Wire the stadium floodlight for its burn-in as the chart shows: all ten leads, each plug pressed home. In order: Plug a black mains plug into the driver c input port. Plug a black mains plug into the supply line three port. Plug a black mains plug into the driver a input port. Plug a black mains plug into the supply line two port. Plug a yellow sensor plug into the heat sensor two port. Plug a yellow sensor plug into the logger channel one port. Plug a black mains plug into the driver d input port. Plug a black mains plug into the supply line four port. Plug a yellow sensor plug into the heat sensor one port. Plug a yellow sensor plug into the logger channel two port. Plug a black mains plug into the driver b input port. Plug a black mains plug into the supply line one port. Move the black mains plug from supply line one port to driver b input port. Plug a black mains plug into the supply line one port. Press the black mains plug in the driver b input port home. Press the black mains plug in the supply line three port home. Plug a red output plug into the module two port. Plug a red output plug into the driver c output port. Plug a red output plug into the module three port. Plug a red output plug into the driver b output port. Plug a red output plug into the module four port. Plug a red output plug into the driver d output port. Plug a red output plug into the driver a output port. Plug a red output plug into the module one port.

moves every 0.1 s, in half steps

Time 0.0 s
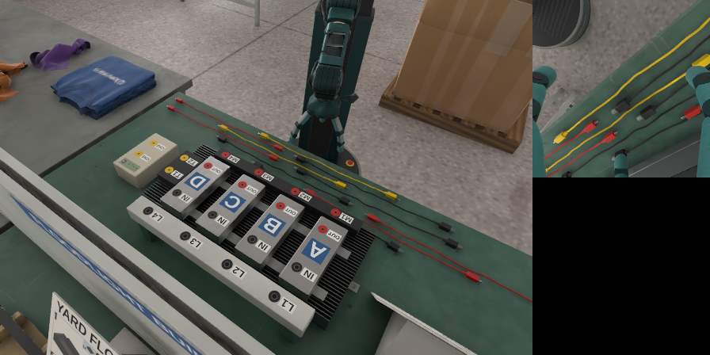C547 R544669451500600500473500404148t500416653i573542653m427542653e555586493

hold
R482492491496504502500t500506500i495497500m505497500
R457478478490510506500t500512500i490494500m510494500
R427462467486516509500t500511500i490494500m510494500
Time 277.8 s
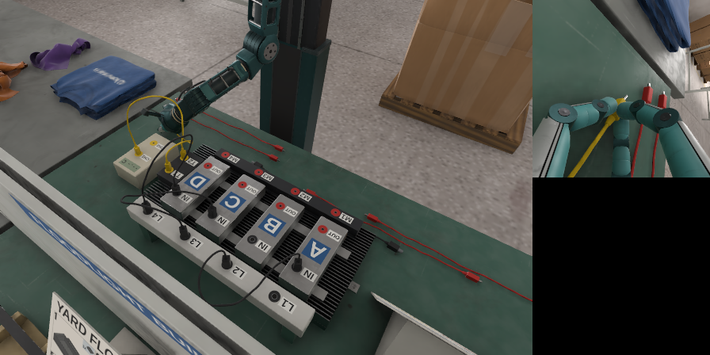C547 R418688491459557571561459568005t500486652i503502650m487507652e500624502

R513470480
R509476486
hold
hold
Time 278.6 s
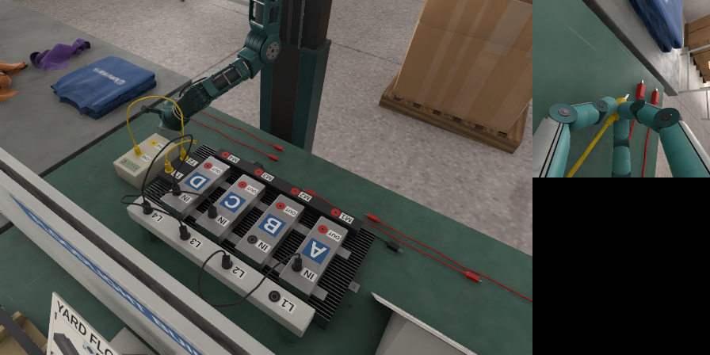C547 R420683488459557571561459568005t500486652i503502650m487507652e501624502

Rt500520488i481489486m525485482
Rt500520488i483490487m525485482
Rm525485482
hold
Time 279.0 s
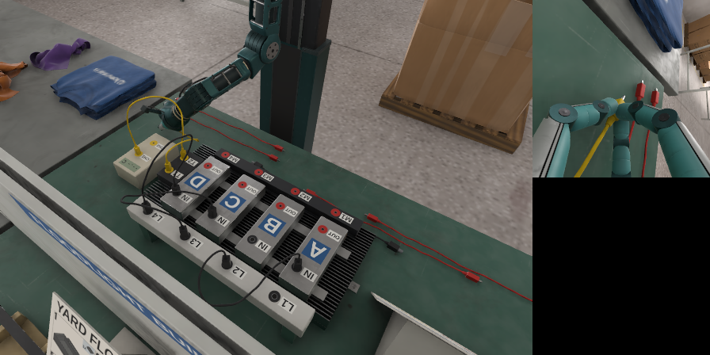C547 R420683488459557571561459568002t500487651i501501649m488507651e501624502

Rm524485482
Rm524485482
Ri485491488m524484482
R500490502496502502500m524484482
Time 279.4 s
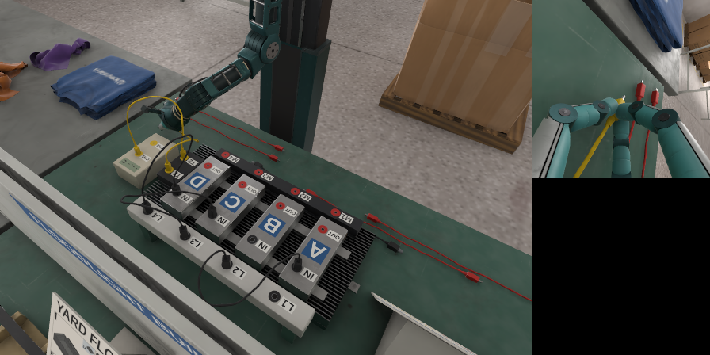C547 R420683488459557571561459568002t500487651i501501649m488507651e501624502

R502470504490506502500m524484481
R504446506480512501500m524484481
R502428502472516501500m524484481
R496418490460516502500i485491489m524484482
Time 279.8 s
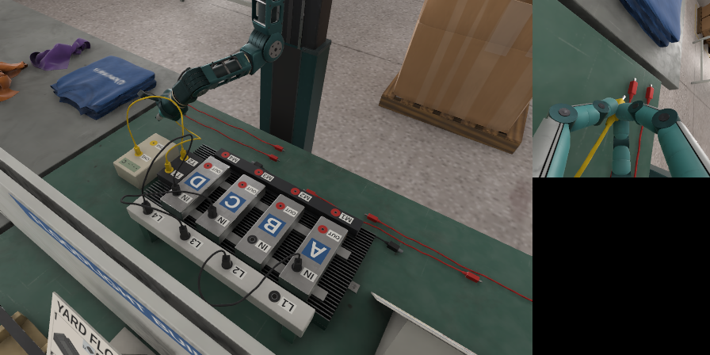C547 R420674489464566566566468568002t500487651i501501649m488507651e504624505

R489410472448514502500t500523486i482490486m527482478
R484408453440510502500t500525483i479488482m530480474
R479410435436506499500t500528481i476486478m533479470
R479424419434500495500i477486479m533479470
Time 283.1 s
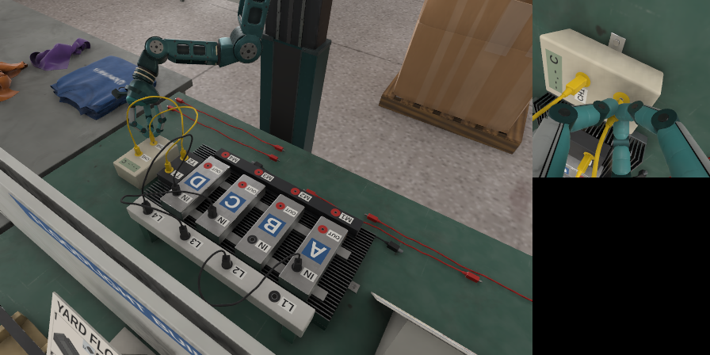C547 R415672453508593464571520567001t500488651i501500649m488507651e487623500

R500510498t499528480i481489485m533476468
Rt499528480m533476468
R500508500502500500500t499528481m533476468
Rt499528481i482490486m533476468
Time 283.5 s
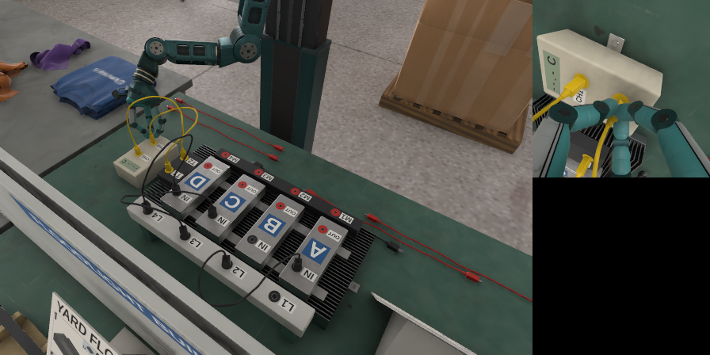C547 R415673453508593464571520567001t500488651i501500649m488507651e487623500

Rt499528481m533476468
Rt499528480m532476468
R500512498t499528480m532476468
R500518498t499528481m532476468
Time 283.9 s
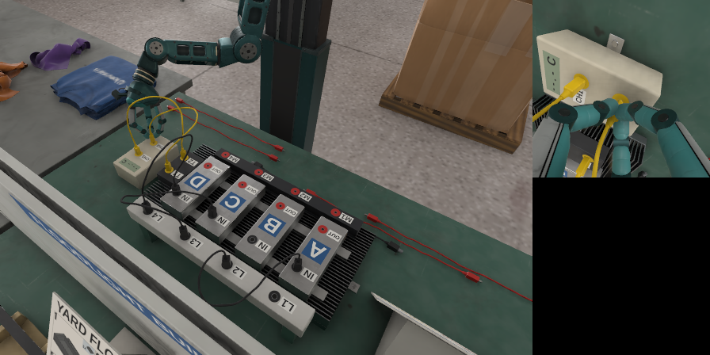C547 R415673453507593465571520567001t500488651i501500649m488507651e487623500

R502520498t499528481i483490487m532476469
R502520498t499528480m532476468
Rt499528480m532476468
Rt499528480m532476468
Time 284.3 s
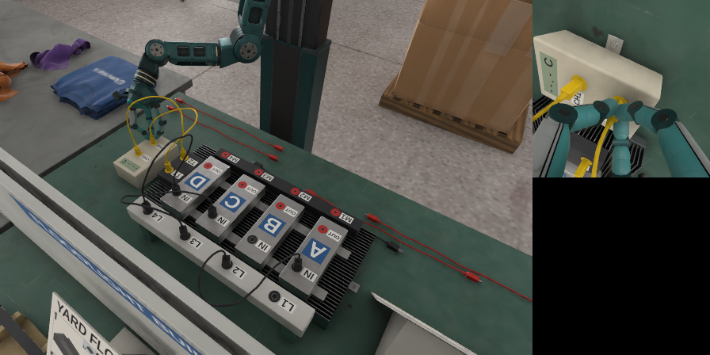C547 R415674453507593464571520567001t500488651i501500649m488507651e487623500

Rt499528480m532476468
Rt499528480i484491488m532476468
Rt499528480m532476468
R500508498t498528480m532476468
R500502500t498528480m532476468
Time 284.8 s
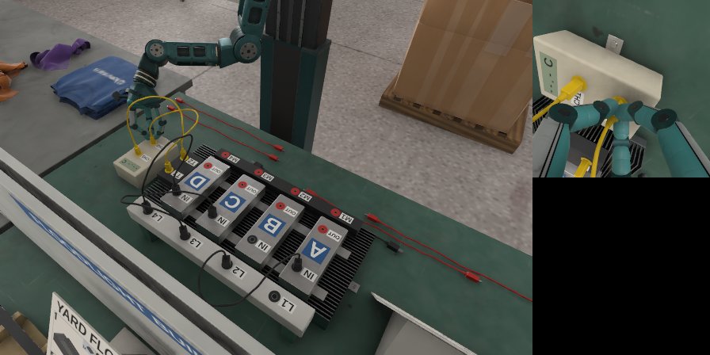C547 R415674453507593465571520567001t500488651i501500649m488507651e487623500

R500498500t498528480i484491489m532476468
R500496502t498528480m532476468
Rt498524484i491495494m527478475
R500496502t498521487i494497496m524479479
Rt498525484i491496495m528477474
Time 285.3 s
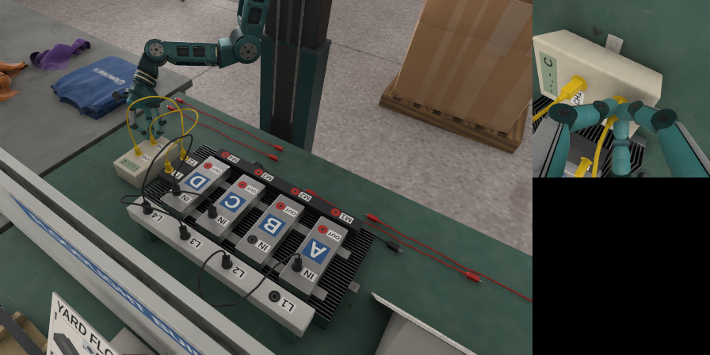C547 R415674453508593465571519568002t500487651i501501649m488507651e487623500

Rt498527481i487493491m531476469
Rt498530478i484491488m534475465
R500502500t498530478m534475465
R500510500t498529479i485492489m532475467
R500512500t499516491i492496495m519486486
R500508500t500500501i500500501m501500500
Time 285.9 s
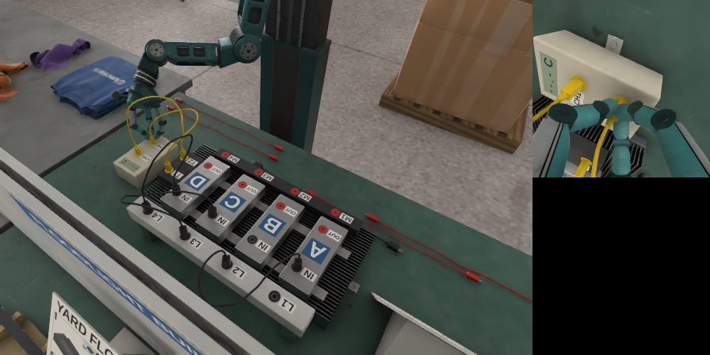C547 R415674453507593465571520567001t500487651i500500649m488507651e487623500

R500506500t500499500i501501500m499500500
Rt500499500i502501500m499500500
Rt500499499i503501500m499500499
Rt500498499i503502500m499501499
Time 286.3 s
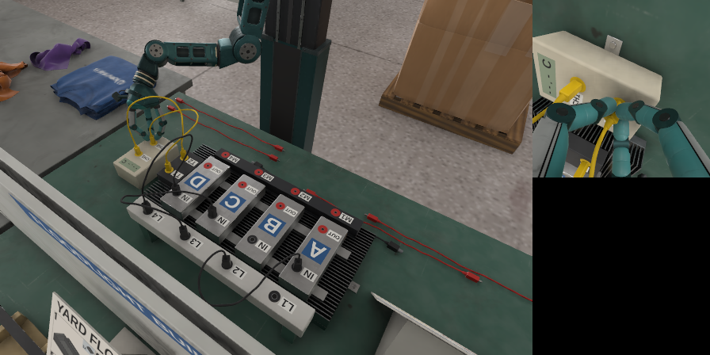C547 R415675453508593465571519568006t500485651i502501649m486508652e487623500

R502500500t500493500i511506502m495503500
hold
Rt500492501i514508502m494504501
Rt500496501i510506502m497502501
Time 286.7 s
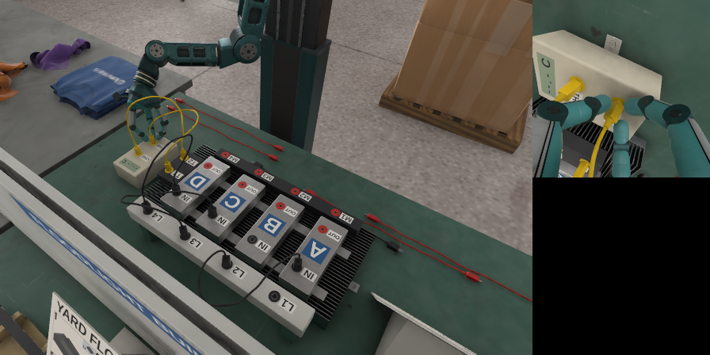C547 R415675453508593465571519568023t500478651i513507651m481511652e487623500

Rt500499501i508504501m499501501
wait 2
Ri502501501
Ri502501501
hold
R500498500i502501501
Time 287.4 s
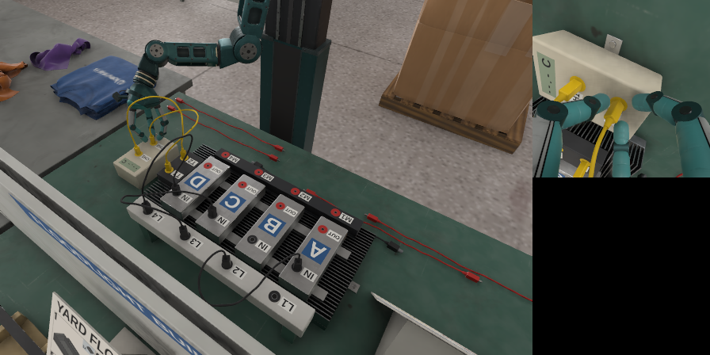C547 R415675453508593465571519568030t500477652i520511652m479512652e487623500

R500492500
R500486500
R500478500
R500470500502500500500i499500500
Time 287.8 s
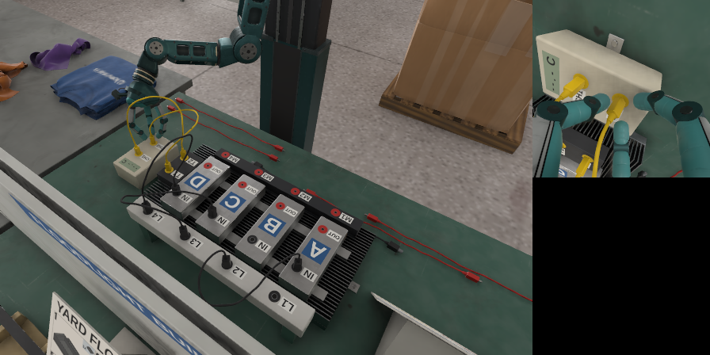C547 R415672453508593465571519568031t500477652i521512653m479512652e487623500

R498462500504500500500
R498458500506500500500t500496500i503502500m497502500
R496454500508500500500t500490500i508505500m492505500
R496448502512500502500t500485500i513507500m487507500
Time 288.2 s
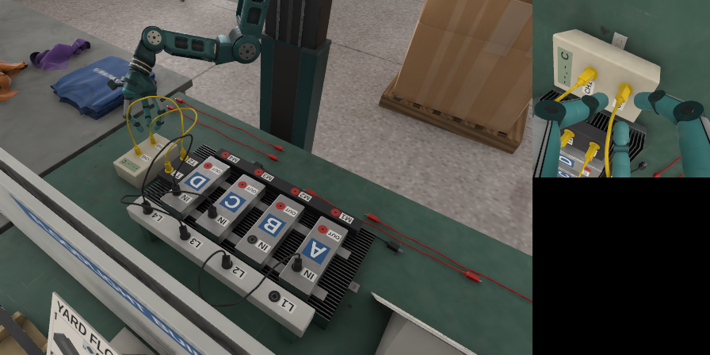C547 R414663453507595469571517568037t500473652i523513653m477513652e486623499

R494444502514500503500t500483500i515509500m485509500
R494442502518500503500t500482500i516509500m484509500
R492440504520500503500t500486500i513508500m486508500
R490438506522500505500t500491500
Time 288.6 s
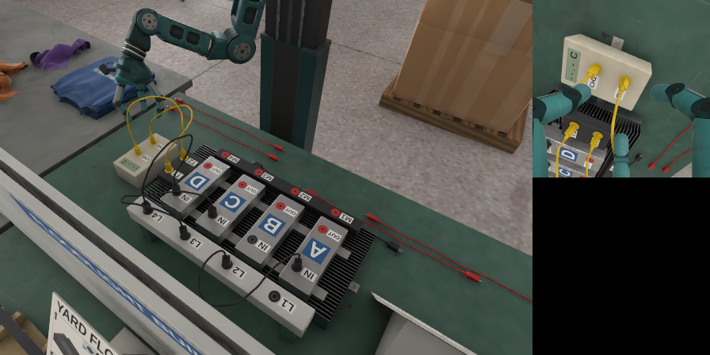C547 R413653454505598479571512570074t500454653i539522653m462522653e481622497

R488436506522500505500
R488436506520500503500
R486438507518500503500
R484438509516500503500
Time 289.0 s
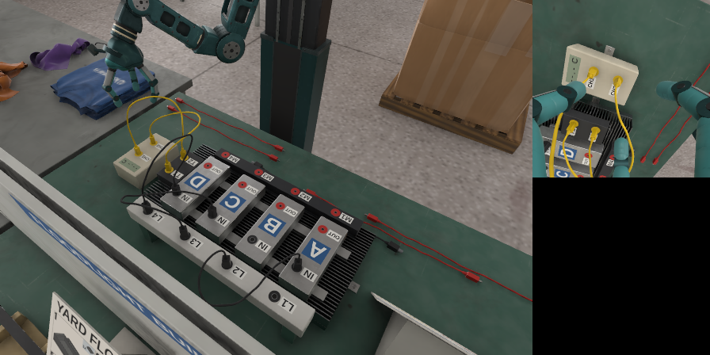C547 R410638456501600495571503571087t500448652i545526653m455526653e473618492

R484440511510500500500
R484442511506500500500
R484448511
R484452511
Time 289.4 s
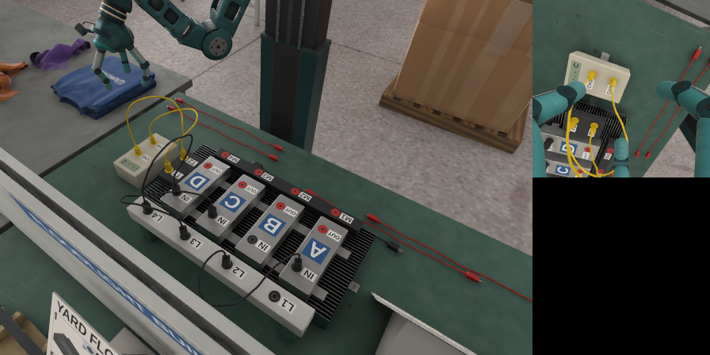C547 R407626458500600500571500571087t500448652i545526653m455526653e464614489

R486460509
R490470508
hold
R498496500
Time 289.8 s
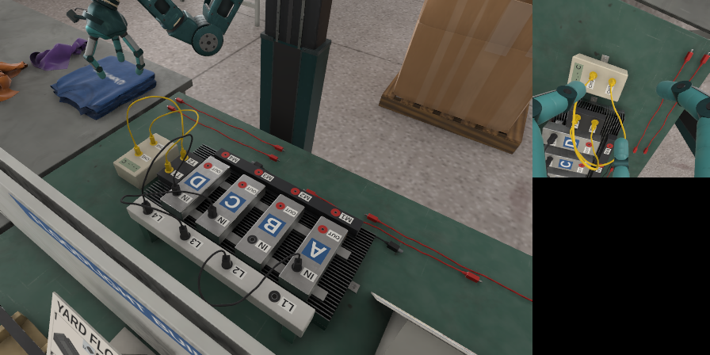C547 R404620460500600500571500571087t500448652i545526653m455526653e459611488

R500500500
hold
B500500501
B500500504
B500500511
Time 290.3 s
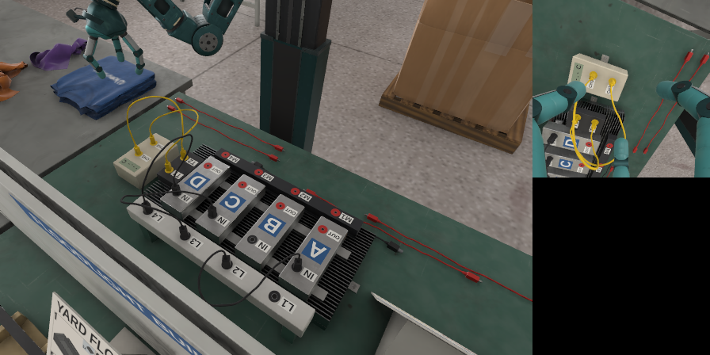C547 R405620460500600500571500571087t500448652i545526653m455526653e459611488

B500500519
B500500526
R502500498 B500500533
B500500540
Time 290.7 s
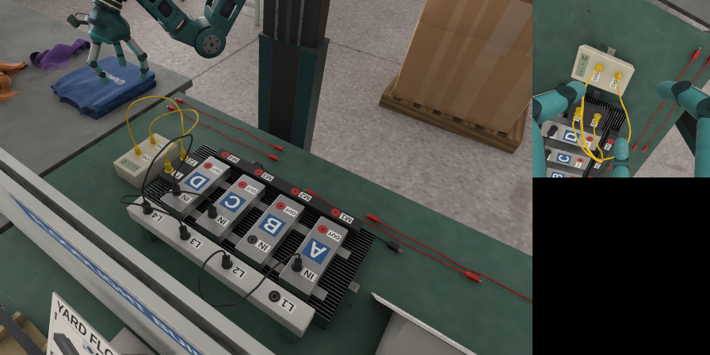C547 R408620454500600500567500575087t500448652i545526653m455526653e461611484

B500500546
R500500498500498500500 B500500552
B500500557
R502498498 B500500563
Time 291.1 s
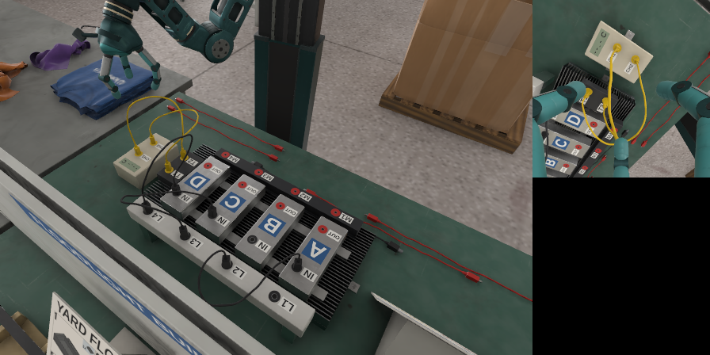C547 R420620438500600500553500585087t500448652i545526653m455526653e467611477

B500500568
B500500573
B500500576
B500500580
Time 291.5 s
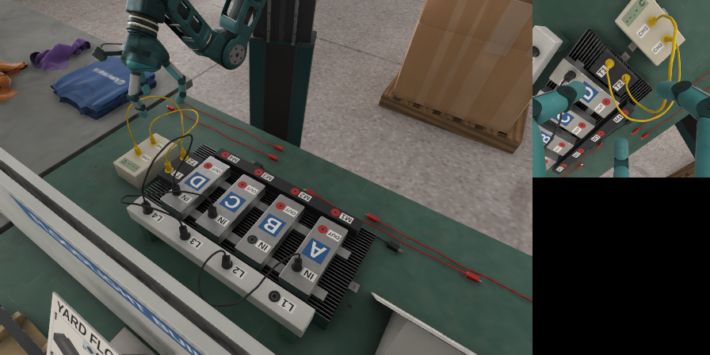C547 R439620420500600500534500594087t500448652i545526653m455526653e477611468

B500500583
B500500585
B500500587
B500500588
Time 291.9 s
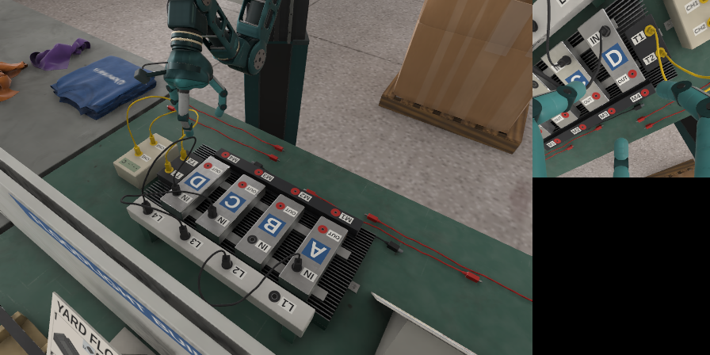C547 R466620405500600500511500599087t500448652i545526653m455526653e491611461

B500500589
B500500589
B500500589
B500500587
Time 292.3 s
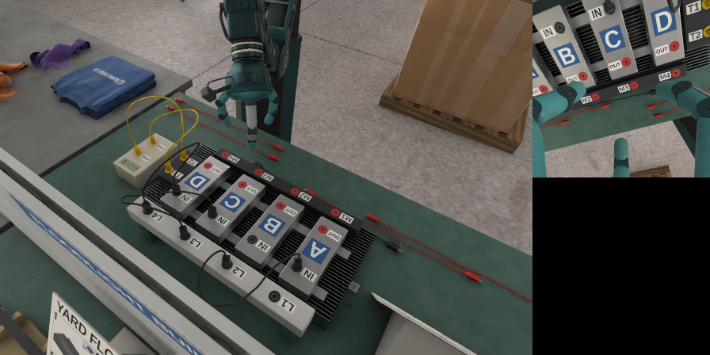C547 R497620397500600500485500599087t500448652i545526653m455526653e507611457

B500500585
B500500583
B500500580
B500500576
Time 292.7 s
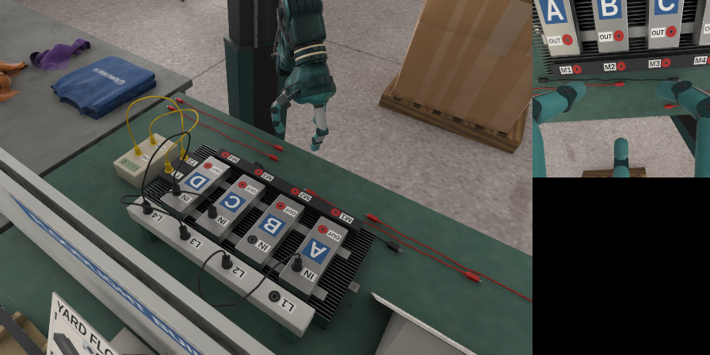C547 R527620396500600500462500592087t500448652i545526653m455526653e522611457

B500500572
B500500568
B500500563
B500500557
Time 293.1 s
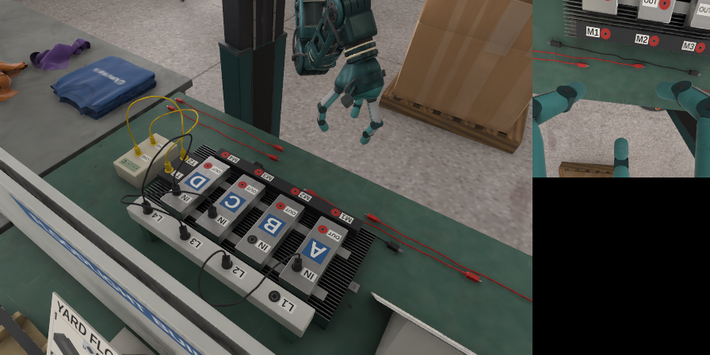C547 R551620402500600500444500583087t500448652i545526653m455526653e534611460

B500500551
R498500500 B500500545
B500500538
B500500531
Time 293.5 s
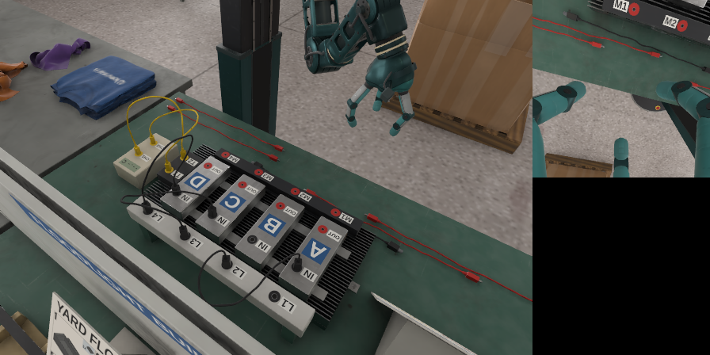C547 R565620407500600500435500576087t500448652i545526653m455526653e542611464

B500500525
B500500518
R498500498500502500500 B500500511
B501500504
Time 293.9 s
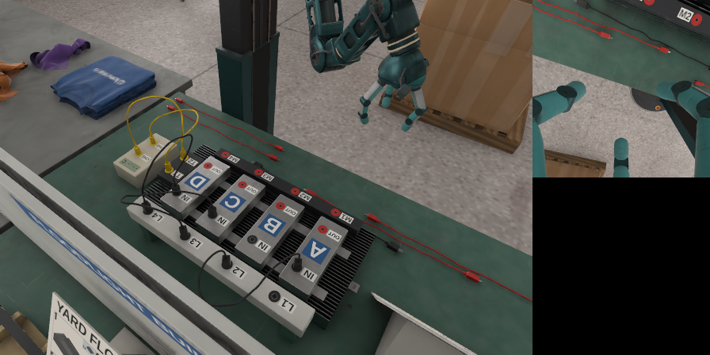C547 R572620411500600500430500571087t500448652i545526653m455526653e545611465

B506500500
B514500499
B524500499
B533500500
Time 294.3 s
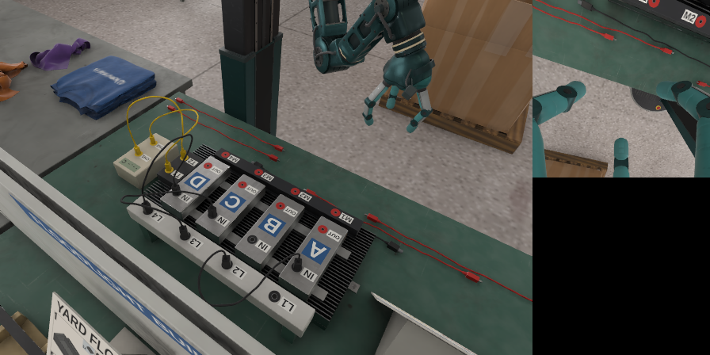C547 R575620409500600500430500572087t500448652i545526653m455526653e549611462

B541500500
B548500501
B556500501
B562500500
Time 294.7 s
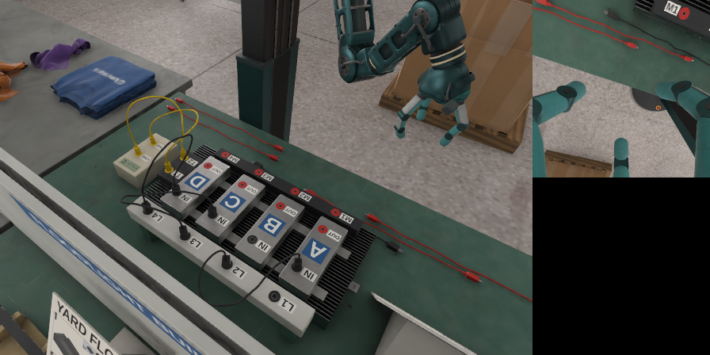C547 R592620397500600500430500571087t500448652i545526653m455526653e565611451

B566500500
B569500500
B572500501
B573500501
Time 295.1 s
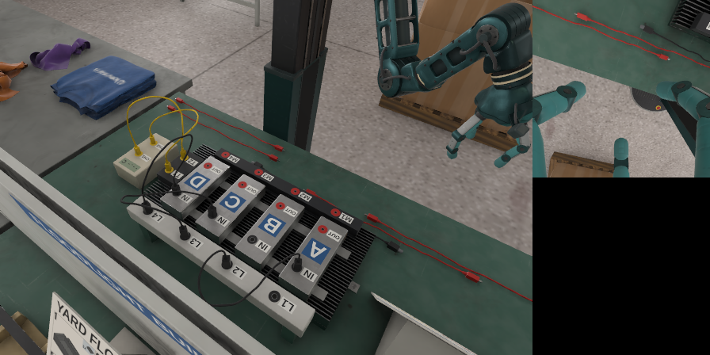C547 R616620380500600500430500571087t500448652i545526653m455526653e589611435

B573500501
B572500500
B570500500
B566500500
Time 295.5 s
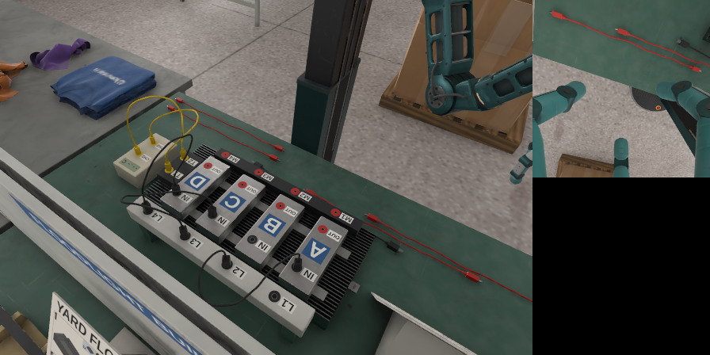C547 R638620365500600500430500571087t500448652i545526653m455526653e614611418

B562500501
B555500501
B549500501
B541500500
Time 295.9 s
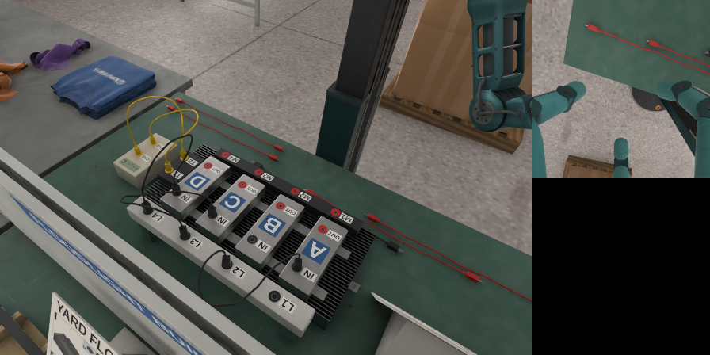C547 R661620350500600500430500571087t500448652i545526653m455526653e633611405

B533500500
B524500500
B514500500
hold
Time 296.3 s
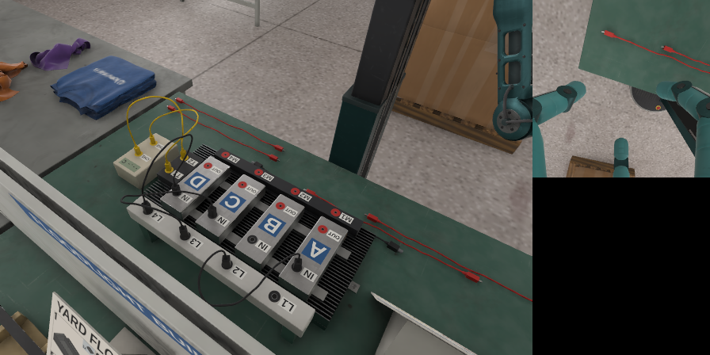C547 R670620343500600500430499571087t500448652i545526653m455526653e642611398

B501500496
B500500490
B500500482
B500500475
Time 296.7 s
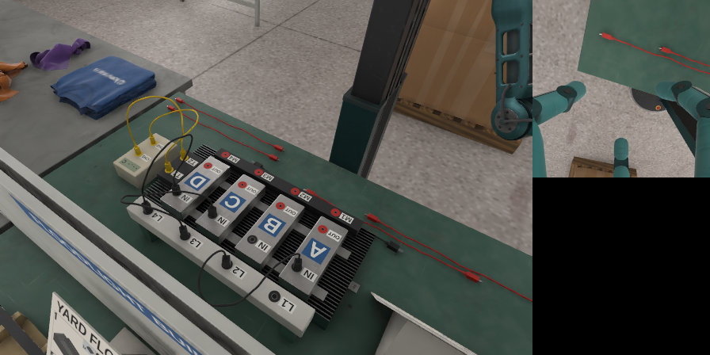C547 R668620343500600500431500572087t500448652i545526653m455526653e641611398

R500502498 B500500467
B500500461
B500500455
B500500449
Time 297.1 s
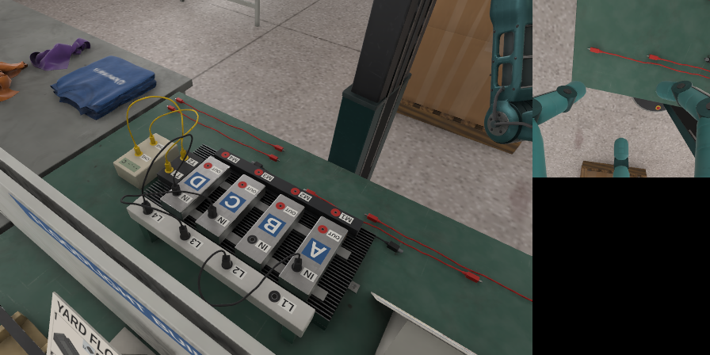C547 R655620337500600500440500580087t500448652i545526653m455526653e635611395

B500500444
R500500498 B500500438
B500500433
B500500428
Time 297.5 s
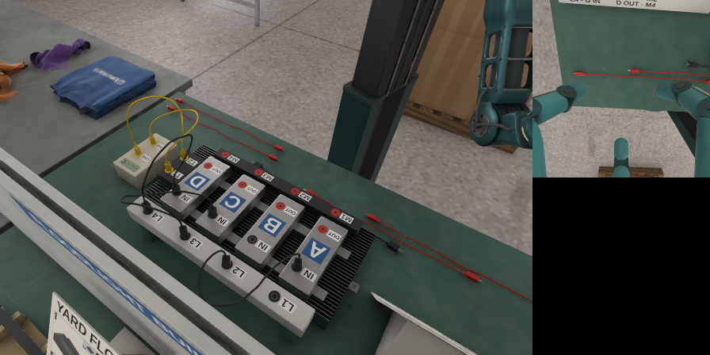C547 R634620331500600500455500589087t500448652i545526653m455526653e624611391

B500500425
B500500421
B500500418
B500500415
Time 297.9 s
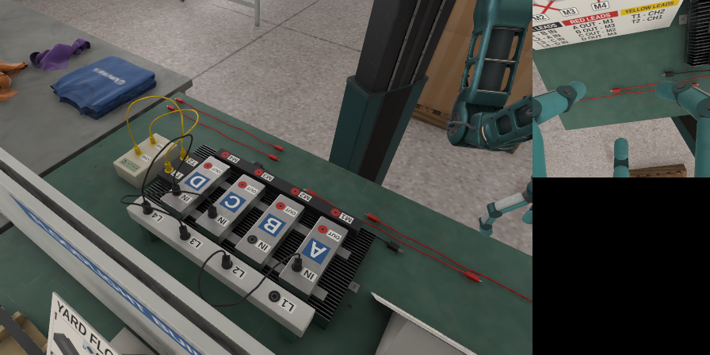C547 R605620329500600500476500597087t500448652i545526653m455526653e610611390

R500500500 B500500414
B500500413
B500500411
B500500410
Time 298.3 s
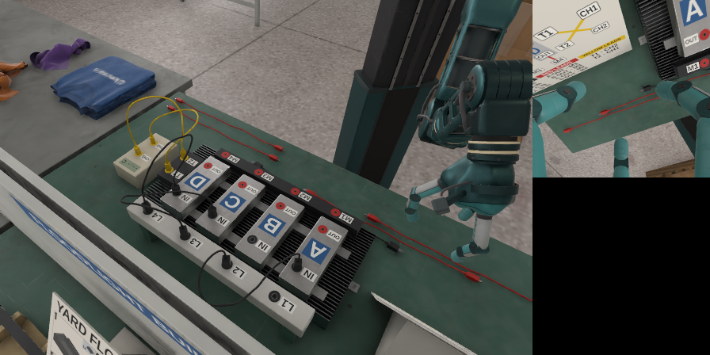C547 R574620334500600500501500600087t500448652i545526653m455526653e594611392

B500500411
R500500502 B500500412
B500500414
B500500416
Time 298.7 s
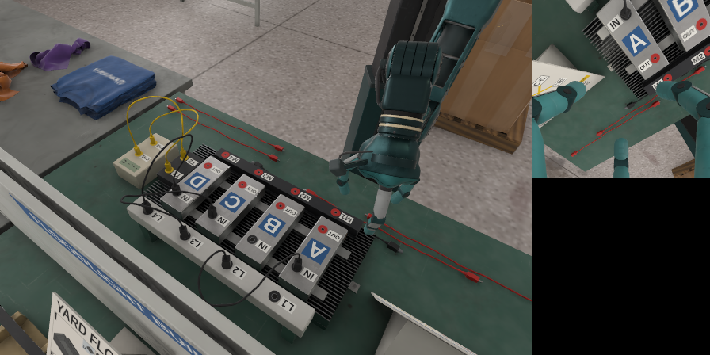C547 R545620347500600500526500597087t500448652i545526653m455526653e579611398

B500500419
B500500422
B500500426
B500500429
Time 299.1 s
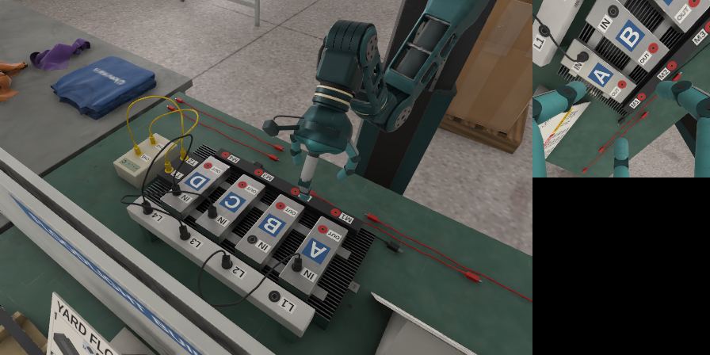C547 R523620364500600500547500588087t500448652i545526653m455526653e567611407

B500500434
B500500440
B500500446
R502500498 B500500451
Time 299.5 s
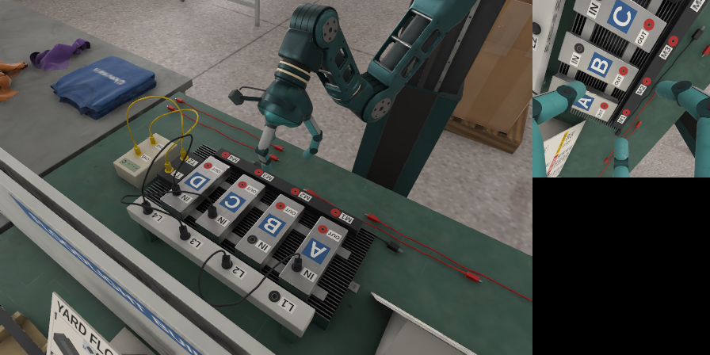C547 R509620381500600500562500578087t500448652i545526653m455526653e560611415

B500500457
B500500464
B500500471
R500498498 B500500478
